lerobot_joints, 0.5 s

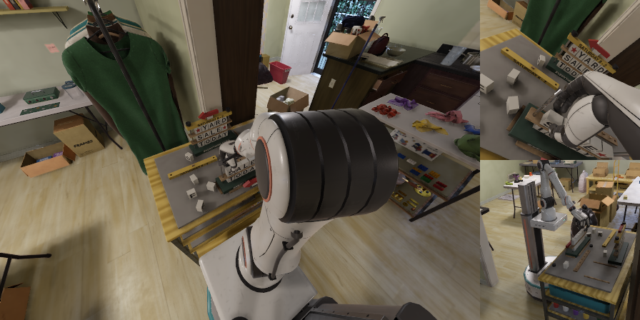R joints 25 -7 142 52 20 -79, 481 -112 162, 1 1 -100, 100 -2 1, 37, tips 21 37 176, 34 96 178, 9 96 178, -14 57 89, -31 57 81. Torso joints 540. Base. Head -32 49. Camera 8 115 804, 56 -35 -75, -52 -85 0
{"j1.pos": 25.0, "j2.pos": -6.8, "j3.pos": 142.1, "j4.pos": 51.7, "j5.pos": 20.1, "j6.pos": -79.5, "grip.pos": 27, "thumb_x.pos": 21.0, "thumb_y.pos": 37.2, "thumb_z.pos": 176.1, "index_x.pos": 33.8, "index_y.pos": 96.0, "index_z.pos": 178.3, "middle_x.pos": 9.4, "middle_y.pos": 95.8, "middle_z.pos": 177.9, "ring_x.pos": -14.1, "ring_y.pos": 57.5, "ring_z.pos": 88.8, "little_x.pos": -30.8, "little_y.pos": 56.5, "little_z.pos": 81.2, "t1.pos": 539.6, "forward.pos": 0.0, "left.pos": 0.0, "turn_left.pos": 0.0, "pan.pos": -31.6, "tilt.pos": 48.6}

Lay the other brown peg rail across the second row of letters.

{"j1.pos": 20.5, "j2.pos": -9.3, "j3.pos": 136.6, "j4.pos": 8.6, "j5.pos": 20.0, "j6.pos": -23.1, "grip.pos": 28, "thumb_x.pos": 21.0, "thumb_y.pos": 36.6, "thumb_z.pos": 176.1, "index_x.pos": 33.8, "index_y.pos": 96.0, "index_z.pos": 178.3, "middle_x.pos": 9.3, "middle_y.pos": 96.4, "middle_z.pos": 177.9, "ring_x.pos": -14.2, "ring_y.pos": 57.5, "ring_z.pos": 92.9, "little_x.pos": -30.4, "little_y.pos": 55.9, "little_z.pos": 84.6, "t1.pos": 539.5, "forward.pos": -0.1, "left.pos": 0.0, "turn_left.pos": 0.0, "pan.pos": -31.5, "tilt.pos": 48.6}
